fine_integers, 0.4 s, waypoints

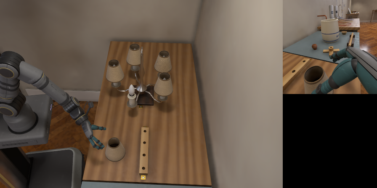R 468 -168 135, 75 -11 -65, -15 -99 0, 81, tips 13 -10 103, 18 88 105, 3 89 105. Base. Camera 563 -802 1165, 9 65 -76, 99 -13 1
46838,-16807,13549,27961,-2108,12835,8060,1253,-1025,10332,1767,8798,10462,344,8949,10524,0,0,0

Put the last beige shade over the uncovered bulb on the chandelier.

46910,-17542,12855,27953,-2252,12700,8060,1233,-1018,10338,1768,8893,10447,350,8970,10521,-14,-14,2
